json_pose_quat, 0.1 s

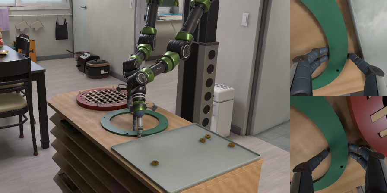R 512 169 856, 0 -1 -100, -46 -89 1, 53, tips 0 -35 145, 12 35 146, -12 35 146. L 649 429 856, 0 0 -100, 46 89 0, 54, tips 0 36 145, 12 -35 146, -12 -35 146. Base. Camera 1502 1634 1527, -56 -76 -32, -81 58 3
{"right": {"position": [0.512, 0.169, 0.856], "rotation": [0.004, 0.971, -0.239, 0.001], "gripper": 0.053, "thumb": [0.000, -0.035, 0.145], "index": [0.012, 0.035, 0.146], "middle": [-0.012, 0.035, 0.146]}, "left": {"position": [0.649, 0.429, 0.856], "rotation": [0.000, 0.237, 0.972, -0.002], "gripper": 0.054, "thumb": [0.000, 0.036, 0.145], "index": [0.012, -0.035, 0.146], "middle": [-0.012, -0.035, 0.146]}, "base": [0.000, 0.000, 0.000]}

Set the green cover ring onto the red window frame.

{"right": {"position": [0.512, 0.168, 0.851], "rotation": [0.007, 0.971, -0.239, 0.000], "gripper": 0.056, "thumb": [0.000, -0.038, 0.146], "middle": [-0.012, 0.035, 0.147]}, "left": {"position": [0.649, 0.428, 0.852], "rotation": [-0.002, 0.237, 0.972, -0.008], "thumb": [0.000, 0.036, 0.146], "index": [0.012, -0.035, 0.147], "middle": [-0.012, -0.035, 0.147]}}
